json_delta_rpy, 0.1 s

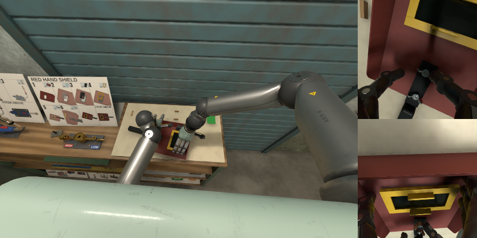R 452 23 34, -1 30 -95, -99 10 4, 126, tips 0 -76 145, 23 74 147, 0 74 147, -23 74 147. L 477 144 51, 23 -10 -97, -97 -9 -22, 40, tips 0 30 145, 23 -102 129, 0 -28 147, -23 -103 129. Base. Head 4 57. Camera 122 5 771, 54 4 -84, 8 -100 0

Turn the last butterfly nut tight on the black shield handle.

{"left": {"position": {"x": -0.3, "y": 2.8, "z": 0.0}}}
